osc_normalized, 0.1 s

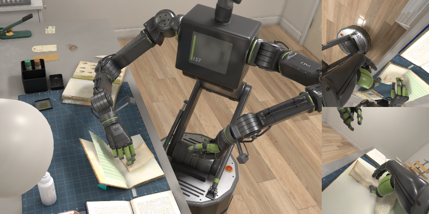R 548 -94 39, 11 31 -94, 52 79 32, 27, tips 15 24 124, 21 65 126, 4 66 125, -10 40 66, -21 39 59. L 473 115 124, 31 -88 -35, 34 -24 91, 14, tips 15 -27 124, 15 -67 125, 7 -43 74, -10 -40 66, -22 -39 59. Camera 1280 329 1024, -69 -30 -65, -46 89 8

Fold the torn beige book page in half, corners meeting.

[0.005, 0.003, -0.006, -0.066, 0.042, 0.001, 0.42, 0.000, 0.000, 0.000, 0.000, 0.000, 0.000, 0.000, 0.000, 0.000, 0.000, 0.000, 0.000, 0.000, 0.000, 0.000, 0.000, 0.000, 0.000, 0.000, 0.000, 0.000, 0.72, 0.000, 0.000, 0.000, 0.000, 0.000, 0.000, 0.000, 0.000, 0.000, 0.000, 0.000, 0.000, 0.000, 0.000, 0.000]
